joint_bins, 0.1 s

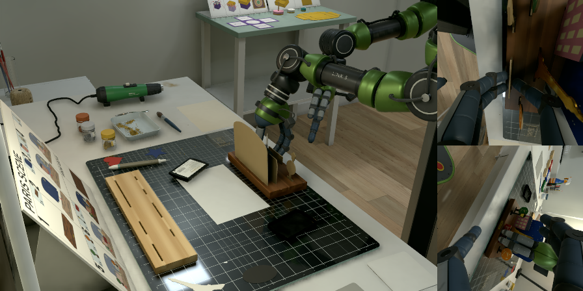R joints -21 -39 121 10 -67 -56, 261 -39 103, 30 78 -54, 6 55 83, 99, tips 0 -59 146, 12 57 146, -12 57 147. L joints -45 -6 97 -32 -80 -106, 363 -3 45, -10 -5 -99, 89 43 -11, 6, tips 0 12 145, 12 -11 146, -12 -11 147. Torso joints 702. Base. Camera 466 1067 634, 3 -88 -47, -100 -4 0

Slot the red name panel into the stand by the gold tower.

128 128 128 128 128 128 202 128 128 128 128 128 128 128 128 128 128 128 128 128 128 128 24 128 128 128 128 128 128 128 128 128 128 128 128 128
